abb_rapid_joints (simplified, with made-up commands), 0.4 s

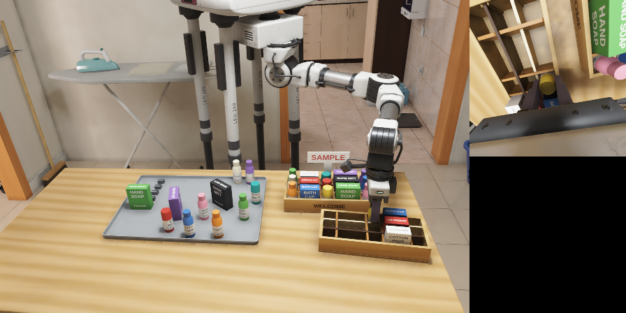R joints -31 86 90 87 94 89 80, 801 -122 69, 1 0 -100, -70 71 -1, 29. Torso joints 681. Base. Camera 1364 -864 759, -76 43 -49, 53 85 -7
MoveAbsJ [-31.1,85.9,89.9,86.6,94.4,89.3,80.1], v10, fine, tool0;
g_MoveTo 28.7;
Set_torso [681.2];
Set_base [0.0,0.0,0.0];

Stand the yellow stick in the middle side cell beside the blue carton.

g_MoveTo 43.7;
Set_base [-0.1,0.0,0.0];
